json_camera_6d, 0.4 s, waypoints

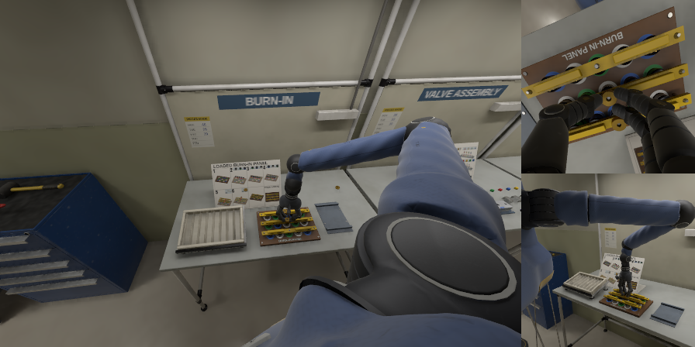R 151 247 968, 0 77 64, -96 -19 23, 16, tips 0 -21 177, 15 19 178, -15 18 177. Base. Camera 888, 0 -77 -64
{"arm": {"position": [0.151, 0.247, 0.968], "rotation": [-0.296, 0.609, -0.736, -0.955, -0.190, 0.228], "gripper": 0.016, "thumb": [0.000, -0.021, 0.177], "index": [0.015, 0.019, 0.178], "middle": [-0.015, 0.018, 0.177]}, "base": [0.000, 0.000, 0.000]}

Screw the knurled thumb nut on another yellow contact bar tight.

{"arm": {"position": [0.149, 0.250, 0.967], "rotation": [-0.884, 0.299, -0.360, -0.468, -0.563, 0.681], "gripper": 0.001, "thumb": [0.000, -0.017, 0.176], "index": [0.015, 0.018, 0.178], "middle": [-0.015, 0.017, 0.178]}, "base": [0.000, 0.000, 0.000]}
